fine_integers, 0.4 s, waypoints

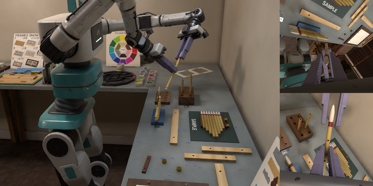R 481 69 241, 68 30 -67, 64 -69 34, 11. L 514 123 290, -36 -65 -67, 64 -69 33, 24. Base. Camera 447 -1201 628, -9 92 -37, 100 9 -3
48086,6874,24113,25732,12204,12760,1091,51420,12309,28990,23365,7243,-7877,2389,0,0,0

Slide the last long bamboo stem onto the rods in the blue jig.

47085,5605,22534,25779,12715,12277,0,51863,15017,29958,23940,6883,-7521,2389,9,3,0
